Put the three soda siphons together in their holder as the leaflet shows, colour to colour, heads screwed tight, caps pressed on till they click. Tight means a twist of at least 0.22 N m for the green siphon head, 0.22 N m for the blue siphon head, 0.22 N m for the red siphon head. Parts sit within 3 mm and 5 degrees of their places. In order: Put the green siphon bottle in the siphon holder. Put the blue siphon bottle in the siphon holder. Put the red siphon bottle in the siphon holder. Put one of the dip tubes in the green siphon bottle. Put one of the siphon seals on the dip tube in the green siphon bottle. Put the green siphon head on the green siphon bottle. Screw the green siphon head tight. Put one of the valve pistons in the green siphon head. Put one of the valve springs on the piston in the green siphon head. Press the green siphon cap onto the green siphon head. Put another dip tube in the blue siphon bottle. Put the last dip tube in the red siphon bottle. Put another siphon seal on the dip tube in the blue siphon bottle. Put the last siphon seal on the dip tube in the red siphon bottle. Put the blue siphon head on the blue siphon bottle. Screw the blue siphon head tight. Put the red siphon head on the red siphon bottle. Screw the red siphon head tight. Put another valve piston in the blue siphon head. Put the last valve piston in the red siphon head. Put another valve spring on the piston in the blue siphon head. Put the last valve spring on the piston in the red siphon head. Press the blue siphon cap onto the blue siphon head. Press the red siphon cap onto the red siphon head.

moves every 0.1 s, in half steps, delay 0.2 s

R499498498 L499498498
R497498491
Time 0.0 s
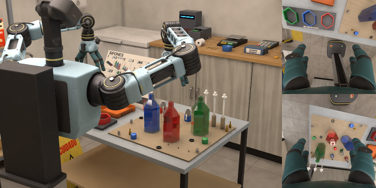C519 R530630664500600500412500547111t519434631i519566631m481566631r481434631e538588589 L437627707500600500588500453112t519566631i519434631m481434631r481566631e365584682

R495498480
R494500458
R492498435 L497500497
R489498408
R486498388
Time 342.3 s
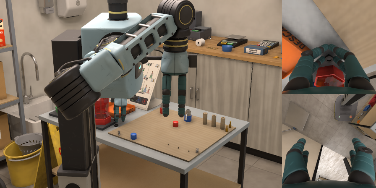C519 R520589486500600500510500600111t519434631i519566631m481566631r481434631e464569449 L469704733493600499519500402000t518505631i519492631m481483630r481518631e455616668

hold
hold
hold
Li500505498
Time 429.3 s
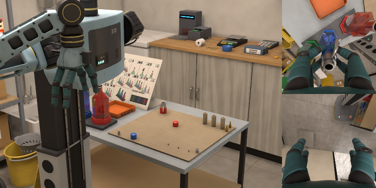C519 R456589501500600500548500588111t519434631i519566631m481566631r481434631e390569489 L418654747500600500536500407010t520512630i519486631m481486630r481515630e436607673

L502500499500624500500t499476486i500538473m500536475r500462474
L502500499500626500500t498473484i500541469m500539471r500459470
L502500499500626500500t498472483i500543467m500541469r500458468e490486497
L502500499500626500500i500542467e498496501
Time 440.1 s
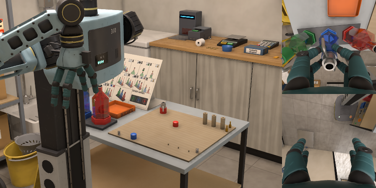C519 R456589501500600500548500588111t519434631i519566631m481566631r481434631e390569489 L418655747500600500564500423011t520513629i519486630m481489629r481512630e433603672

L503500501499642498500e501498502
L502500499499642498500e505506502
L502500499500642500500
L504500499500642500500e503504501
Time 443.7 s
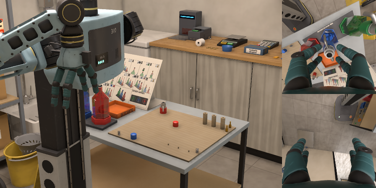C519 R456589501500600500548500588111t519434631i519566631m481566631r481434631e390569489 L418645747500600500453499588036t519526631i519474631m481474631r481526631e430598671

L503498501500400500500
L503500501498374501500
L504500501498364501500e518524509
L504500501500362500500
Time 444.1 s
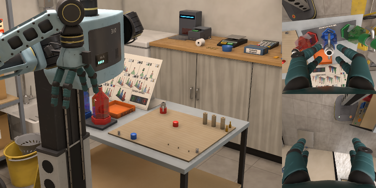C519 R456589501500600500548500588111t519434631i519566631m481566631r481434631e390569489 L418644747500600500417500555036t519526631i519474631m481474631r481526631e431599672

L504500501500362500500
L502502499500360500500
L502502499500360500500e521524512
L503500501500360500500
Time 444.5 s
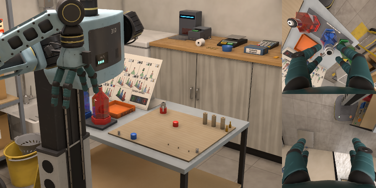C519 R456589501500600500548500588111t519434631i519566631m481566631r481434631e390569489 L418644747500600500401500489036t519526631i519474631m481474631r481526631e433602673

L503500501498362501500e513514508
L504500501498362501500e505504502
L502500499500362500500
L502498499500360500500e497498497
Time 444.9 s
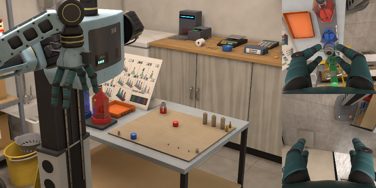C519 R456589501500600500548500588111t519434631i519566631m481566631r481434631e390569489 L418644747500600500447500415036t519526631i519474631m481474631r481526631e436605675

L502500499500360500500
L502500499500360500500e496496499
L502500499500362500500
L502500499501362502500e497496497
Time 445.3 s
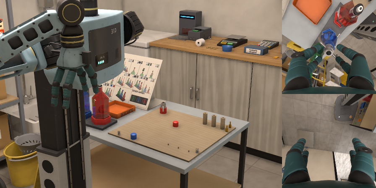C519 R456589501500600500548500588111t519434631i519566631m481566631r481434631e390569489 L418644747500600500525500403036t519526631i519474631m481474631r481526631e436606675

L504500499500362500500e497498499
L502500499500360500500e497498499
L502498499500360500500e500500500
L503498501500360500500e503502501
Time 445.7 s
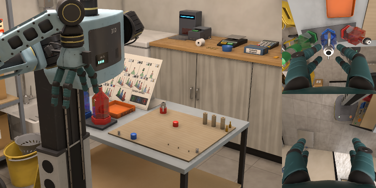C519 R456589501500600500548500588111t519434631i519566631m481566631r481434631e390569489 L418644747500600500587500450036t519526631i519474631m481474631r481526631e436605674

L504500501501362502500e497498499
L504500501501362502500
L502500499500364500500e497498499
L502500499500386500500
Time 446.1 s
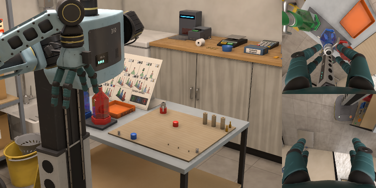C519 R456589501500600500548500588111t519434631i519566631m481566631r481434631e390569489 L418644747500600500598500518036t519526631i519474631m481474631r481526631e436605675

L502502499500416500500
L502512499500452500500
L503526501
L504544501
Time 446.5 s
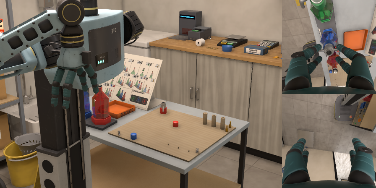C519 R456589501500600500548500588111t519434631i519566631m481566631r481434631e390569489 L418644747500600500568500574036t519526631i519474631m481474631r481526631e437606675

L504556501
L504554499
L502540499
L502522499
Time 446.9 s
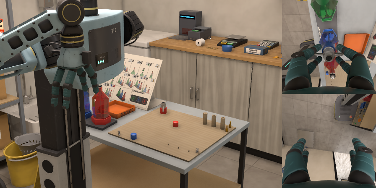C519 R456589501500600500548500588111t519434631i519566631m481566631r481434631e390569489 L418652747501600500565500576036t519526631i519474631m481474631r481526631e439609674

L502510499
hold
hold
hold
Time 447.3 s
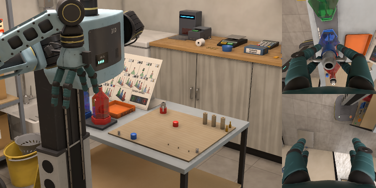C519 R456589501500600500548500588111t519434631i519566631m481566631r481434631e390569489 L418655747500600500565500576036t519526631i519474631m481474631r481526631e439609674

Lt500495500i500504500m500505500r500495500
Li500505500m500506500
Lt500494500r500495500
Lt500494500i500504500m500506500r500495500
Lt500494500i500504500m500506500r500495500
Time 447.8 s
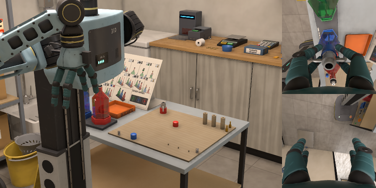C519 R456589501500600500548500588111t519434631i519566631m481566631r481434631e390569489 L418655747500600500565500576027t519522631i519478631m481478631r481522631e439609674

Lt500494500i500504500m500506500r500495500
Lt500500499i500504500m500506500r500495500
Li500499500m500501499r500495500
Li500499500m500500499r500495500
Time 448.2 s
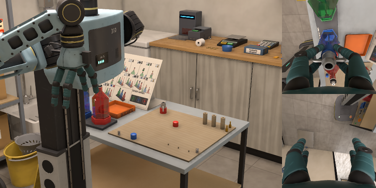C519 R456589501500600500548500588111t519434631i519566631m481566631r481434631e390569489 L418655747500600500565500576020t519517632i519481631m481483632r481516631e439609674

Lt500487496i500516494m500517493r500485494
Lt500477490i500531484m500532483r500472484
Lt500476489i500535481m500535480r500468480
hold
L502498499500514500500i500532482
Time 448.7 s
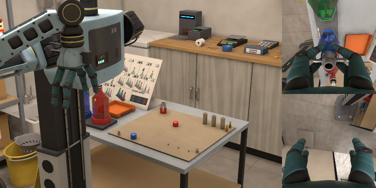C519 R456589501500600500548500588111t519434631i519566631m481566631r481434631e390569489 L418655747500600500565500576015t519515630i519484630m481487630r481512630e439609674

L502500499500532500500m500531481
L502500499500568500500
L502500499500602500500
L503500501500626500500t498477489i500534480m500533479r500468479
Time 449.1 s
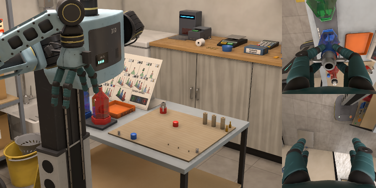C519 R456589501500600500548500588111t519434631i519566631m481566631r481434631e390569489 L418655747500600500570500571014t520515630i519484630m481488630r481512630e439609674

L503500501500636500500t498475486i500538475m500536475r500465475
L503500501500638500500t498472484i500541471m500539471r500462471
L502500499500640500500t499471483i500542469m500540468r500461469
L503500501500640500500m500540469e488484496
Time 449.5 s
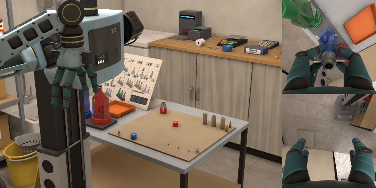C519 R456589501500600500548500588111t519434631i519566631m481566631r481434631e390569489 L418656746500600500600500505014t520514630i519484630m481488630r481512630e435605672

L503500501500640500500m500538470r500462470e493492498
L503500501499640498500t497471483m500534473r500467474
L503500501499640498500e501500502
L504500499498640501500m501533474
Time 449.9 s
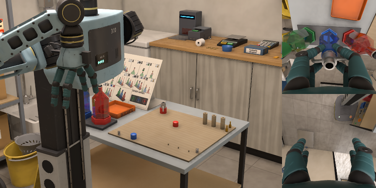C519 R456589501500600500548500588111t519434631i519566631m481566631r481434631e390569489 L418656747500600500580500440014t522514630i519484630m481493629r481508628e433603672

L504500499498640501500e505506502
L504500499498640501500
L504500499500640500500e503504501
L504500499500640500500e501500502
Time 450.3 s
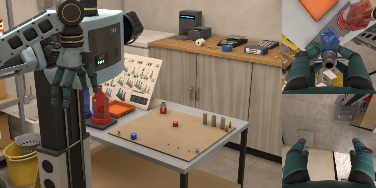C519 R456589501500600500548500588111t519434631i519566631m481566631r481434631e390569489 L418656747500600500502500400014t522514630i519484630m481493629r481507628e433603672

L504500499500640500500t496471483i501542468m501533475r501467475e505506502
L502500499498640501500
L502500499498640501500i501543468m501533475r501467475e501500504
L502500499498640501500i501543468m501533475r501467475e501500502
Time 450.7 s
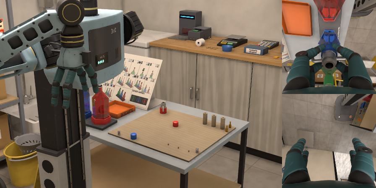C519 R456589501500600500548500588111t519434631i519566631m481566631r481434631e390569489 L418656747500600500429501430014t521514630i519484630m481493629r481507628e433603672

L502500499500640500500i501543468m502533475r501467475e503504501
L502500499500640500500i501543468m502533475r502468475e500500500
L502500499500640500500i502543468m502533475r502468476e499498498
L502500499500640500500i502543468m502533475r502468476e500500500
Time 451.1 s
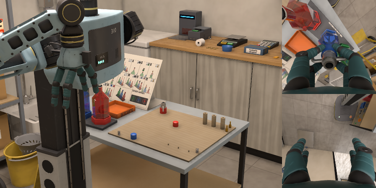C519 R456589501500600500548500588111t519434631i519566631m481566631r481434631e390569489 L418656747500600500400500502014t521514630i519484630m481493629r481507628e433603672

L502500499501638502500i502543467m502533475r502468475
L502500499501614502500i502543467m502533475r502468475
L502500499500584500500i502543467m502533475r502468476
L502500499500548500500i502543467m502532476r502468476
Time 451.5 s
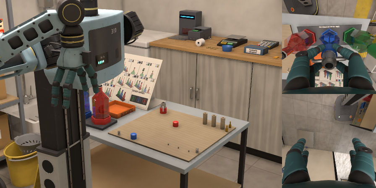C519 R456589501500600500548500588111t519434631i519566631m481566631r481434631e390569489 L418656747500600500432500573014t521514630i519484630m481493629r481507628e433602672

Li502543467m502532476r502468476
Li502543467m502532476r502468476
Li502543467m502532476r502468476
Li502543467m503532476r502468476
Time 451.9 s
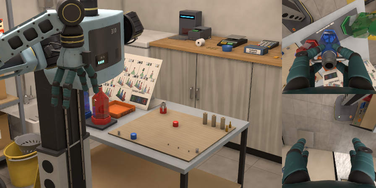C519 R456589501500600500548500588111t519434631i519566631m481566631r481434631e390569489 L418656747500600500455500589014t521514630i519484630m481493629r481507628e432601672

Li502543467m503532476r503468476
Lt498482492i502527485m502520489r502480489
Lt500498499i500503499m500502499r500498499
Lt500502500i500498500m500498500r500502500
Lt499504500i500497500m500497500r500504500
Lt499509500i500491500m500486500r500512501
Lt498511501i500490500m500482501r500516502
Lt498511501i500490500m500480501r500518502
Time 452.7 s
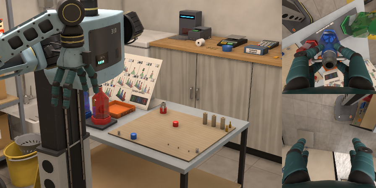C519 R456589501500600500548500588111t519434631i519566631m481566631r481434631e390569489 L418656747500600500455500590022t522518630i519480631m481490629r481510628e432601672

Lt498503501i500498500m500491501r500515501
L502486499m500498501r500505501e502502499
L502460499t499497500r500499501
L504440501
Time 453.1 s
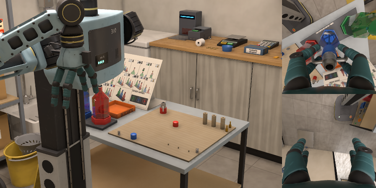C519 R456589501500600500548500588111t519434631i519566631m481566631r481434631e390569489 L418656747500600500455500590039t519528631i519472631m481472631r481530631e432601672

L503434501
L502446499500494500500
L502466499500480500500
L502484499500452500500
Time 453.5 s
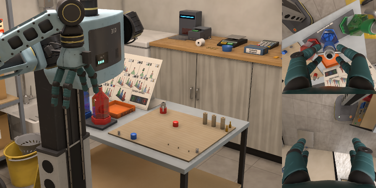C519 R456589501500600500548500588111t519434631i519566631m481566631r481434631e390569489 L418646747500600500455500589037t519526631i519473631m481474631r481527631e431599672

L504496501500416500500
L504500501500388500500e513520508
L504502501500372500500
L503500501500366500500
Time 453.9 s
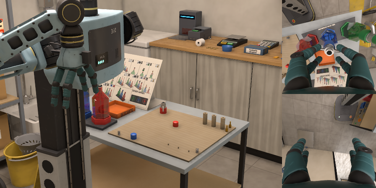C519 R456589501500600500548500588111t519434631i519566631m481566631r481434631e390569489 L418644746500600500424500565037t519526631i519473631m481474631r481526631e431599672

L502500499500364500500
L502500499500364500500e521524512
L502500499500364500500
L504500501500364500500
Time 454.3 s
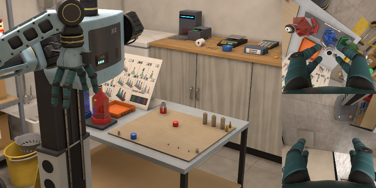C519 R456589501500600500548500588111t519434631i519566631m481566631r481434631e390569489 L418644747500600500400500493037t519526631i519473631m481474631r481526631e434603673

L503500501500362500500e511510507
L503500501500364500500e501500502
L502500499500364500500
L502500499500364500500e497498499
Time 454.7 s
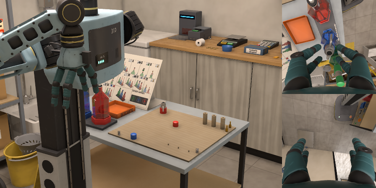C519 R456589501500600500548500588111t519434631i519566631m481566631r481434631e390569489 L418644747500600500434500425037t519526631i519473631m481474631r481526631e437606674

L502500499500364500500
L502500499500364500500e496496499
L502500499500364500500
L502500499500364500500e497498499
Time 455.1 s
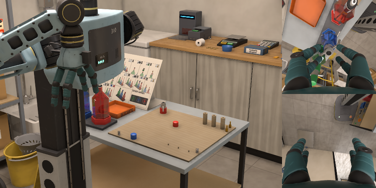C519 R456589501500600500548500588111t519434631i519566631m481566631r481434631e390569489 L418644747500600500507500400037t519526631i519473631m481474631r481526631e437606675

L502500499500364500500e497498499
L504500499500364500500
L502498499500364500500e499500498
L503498501500364500500e503502501
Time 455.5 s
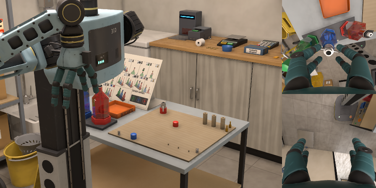C519 R456589501500600500548500588111t519434631i519566631m481566631r481434631e390569489 L418644746500600500575500434037t519526631i519473631m481474631r481526631e437606675

L503500501500364500500e495496498
L503500501501376502500
L502500499501402502500e499500498
L504504499500436500500e497498497
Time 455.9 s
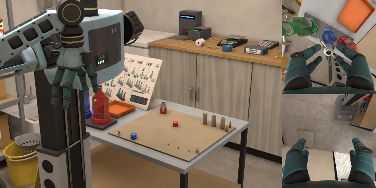C519 R456589501500600500548500588111t519434631i519566631m481566631r481434631e390569489 L418644747500600500600500505037t519526631i519473631m481474631r481526631e436606675

L504518499500466500500
L502536499
L502552499
L502558499
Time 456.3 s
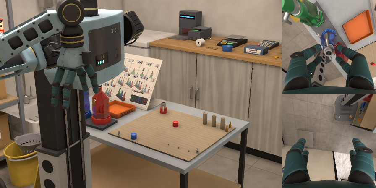C519 R456589501500600500548500588111t519434631i519566631m481566631r481434631e390569489 L418647747500600500594500534037t519526631i519473631m481474631r481526631e436606674

L504548501
L503530501
L503516501
L502506499
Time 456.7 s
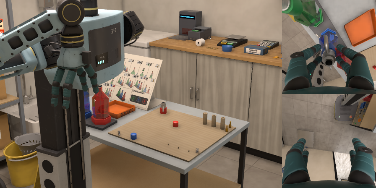C519 R456589501500600500548500588111t519434631i519566631m481566631r481434631e390569489 L418655747500600500594500534037t519526631i519473631m481474631r481526631e438608674

hold
hold
hold
Lt500495500i500504501m500505500r500495500
Lr500494500
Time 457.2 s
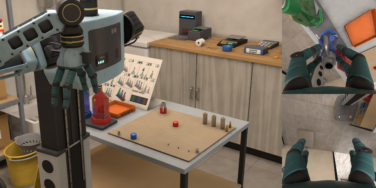C519 R456589501500600500548500588111t519434631i519566631m481566631r481434631e390569489 L418656747500600500594500534037t519526631i519473631m481474631r481526631e438609673

Lt500495500i500504500m500505500
Lt500495500i500505500m500505500r500494500
Lt500495500i500506500m500505500r500494500
Lt500495500m500505500r500494500
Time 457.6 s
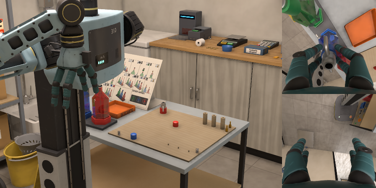C519 R456589501500600500548500588111t519434631i519566631m481566631r481434631e390569489 L418656747500600500594500534026t519520631i519477631m481479631r481520631e438609673

Lt500501500i500505500m500505500r500494500
Li500501500m500505500r500499500
Lt500488496i500517494m500515494r500484493
Lt500477490i500531484m500528485r500470483
L504500501500502500500t500475488i500534480m500531481r500466479
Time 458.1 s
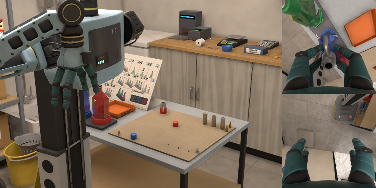C519 R456589501500600500548500588111t519434631i519566631m481566631r481434631e390569489 L418656747500600500594500534022t519519631i519481632m481484631r481516632e438609673

L503500501500514500500r500469481
L503500501500532500500i500533480m500528483r500471482
L502500499500566500500
L502500499500596500500t498479490m500527484
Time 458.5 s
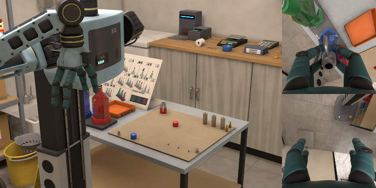C519 R456589501500600500548500588111t519434631i519566631m481566631r481434631e390569489 L418656747500600500595500530015t520514630i519484631m481488629r481511630e438608673

L503500501500620500500t498478489i500535479m500529482r500469481
L503500501500630500500t498475487i500539474m500533478r500466477
L503500501500632500500t498473484i500542470m500536474r500463472
L504500501500632500500t498471483i500543468m500537472r500462471
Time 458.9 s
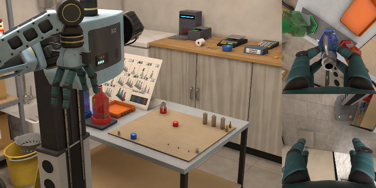C519 R456589501500600500548500588111t519434631i519566631m481566631r481434631e390569489 L418656747500600500597500476014t520514630i519484631m481488629r481511630e435605672

L502500499500632500500e494490500
L504500499498632501500t498472484
L504500499498634501500e503502503
L504500501498634501500
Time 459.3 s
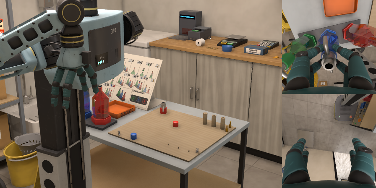C519 R456589501500600500548500588111t519434631i519566631m481566631r481434631e390569489 L418656747500600501554500416014t520514629i519484631m481489629r481510629e433603672

L504500501500634500500e503506503
L502500499500632500500
L502500499500632500500e503504501
L502500499498632501500e501500504
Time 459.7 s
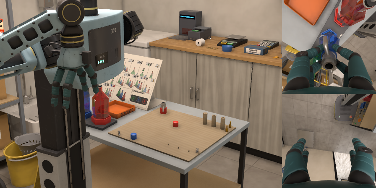C519 R456589501500600500548500588111t519434631i519566631m481566631r481434631e390569489 L418656747500600500480500402014t520514629i519484630m481489629r481510629e433603672

L503500501498634501500
L502500499498634501500e501500504
L502500499500632500500
L504500499500630500500e504508501
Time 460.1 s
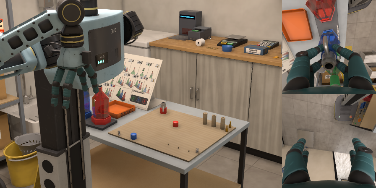C519 R456589501500600500548500588111t519434631i519566631m481566631r481434631e390569489 L418656747500600500424500435014t520514629i519484631m481489629r481510629e433603672

L504500499500608500500
L504500499500580500500
L502500499501546502500
L502500499501522502500t498474485i501541470m501534475r501465474
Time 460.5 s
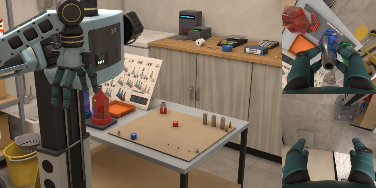C519 R456589501500600500548500588111t519434631i519566631m481566631r481434631e390569489 L418656747501600500400501509014t520514629i519484631m481489629r481510629e433603672

Lt498479490i501535478m501528483r501471482
L502500499500502500500i501535478m501528483r501471482
Lt498476487i501539473m501531479r501468478
Lt498473485i501542469m501535475r501464474
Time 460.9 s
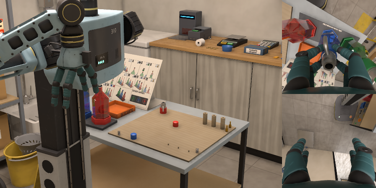C519 R456589501500600500548500588111t519434631i519566631m481566631r481434631e390569489 L418656747500600500403500523014t520514630i519484630m481489629r481511629e433603672

L502500499500506500500t498472483i501544466m501536473r501463472
L502500499500520500500i501543466m501536473r501463472
L502500499500534500500i501543467m501536473r501463472e504504499
L502500499500542500500e509510501
